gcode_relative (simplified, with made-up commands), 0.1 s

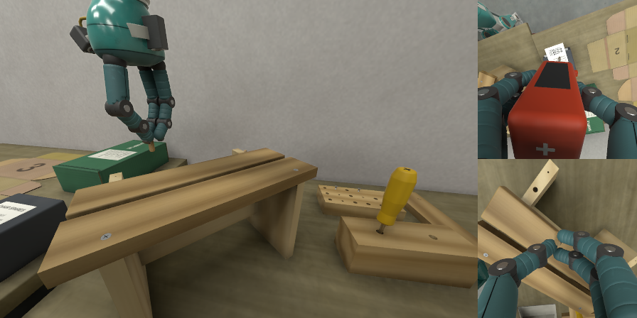R 450 132 1013, 5 0 -100, 98 -21 5, 0, tips 0 -9 145, 12 8 147, -12 2 145. L 367 447 1203, -4 -4 -100, 55 84 -5, 34, tips 0 24 143, 12 -28 147, -12 -28 146. Base. Head 0 22. Camera 201 0 1069, 93 0 -38, 0 -100 0

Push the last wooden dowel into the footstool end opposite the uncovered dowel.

T1 G91 G1 X-4.7 Y13.4 Z-3.8
T2 G91 G1 X0.0 Y0.0 Z0.0 A0.0 B0.0 C0.0 S19.9
